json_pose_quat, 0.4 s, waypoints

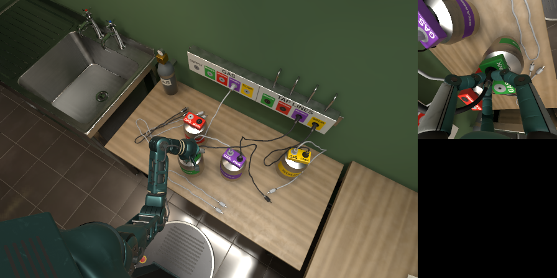R 514 71 244, 29 -4 -96, -41 90 -16, 12, tips 0 -12 149, 15 9 150, -12 7 149. Base. Camera 204 -199 1293, 35 21 -91, 47 -88 -2
{"arm": {"position": [0.514, 0.071, 0.244], "rotation": [0.139, -0.219, 0.964, -0.051], "gripper": 0.012, "thumb": [0.000, -0.012, 0.149], "index": [0.015, 0.009, 0.150], "middle": [-0.012, 0.007, 0.149]}, "base": [0.000, 0.000, 0.000]}

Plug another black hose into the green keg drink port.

{"arm": {"position": [0.517, 0.070, 0.223], "rotation": [0.137, -0.219, 0.965, -0.052], "gripper": 0.045, "thumb": [0.000, 0.024, 0.120], "index": [-0.029, -0.016, 0.103], "middle": [0.031, -0.018, 0.102]}}
